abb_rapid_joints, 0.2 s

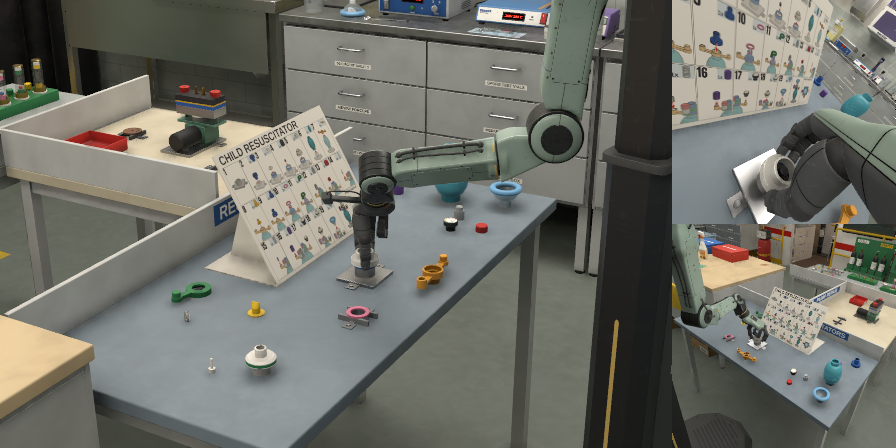R joints -37 -2 84 -37 -80 91, 463 142 54, 1 1 -100, 68 -73 0, 50, tips 20 22 148, 31 91 150, 8 91 150, -13 51 67. Torso joints 802. Base. Camera -915 1670 994, 64 -67 -39, -73 -69 -2
MoveAbsJ [-37.4,-1.9,83.7,-37.3,-79.7,91.2], vmax, fine, tool0;
g_MoveTo 49.9;
Set_thumb [19.8,21.9,148.5];
Set_index [31.1,90.8,149.7];
Set_middle [7.7,90.9,149.6];
Set_ring [-13.4,51.3,67.4];
Set_torso [802.1];
Set_base [0.0,0.0,0.0];

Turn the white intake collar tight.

MoveAbsJ [-37.9,5.6,75.1,-35.2,-92.4,109.0], vmax, fine, tool0;
g_MoveTo 34.7;
Set_thumb [22.1,42.5,144.5];
Set_index [29.6,80.3,148.0];
Set_middle [7.6,81.1,147.0];
Set_ring [-13.4,50.9,67.6];
Set_base [0.1,0.0,0.0];
